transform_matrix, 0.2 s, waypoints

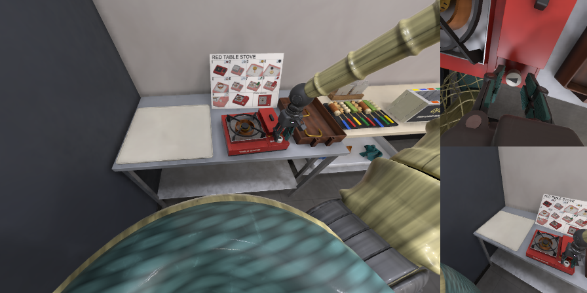R 500 -462 99, 1 1 -100, -19 -98 -2, 45. Head -17 53. Camera 122 -24 655, 58 -18 -80, -30 -95 0
matrix: 0.983 -0.186 0.007 0.500 -0.186 -0.983 0.014 -0.462 0.004 -0.015 -1.000 0.099; gripper: 0.045
head: -0.303 0.920

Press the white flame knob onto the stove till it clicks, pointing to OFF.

matrix: 0.983 -0.185 0.004 0.508 -0.185 -0.983 0.013 -0.456 0.001 -0.013 -1.000 0.144
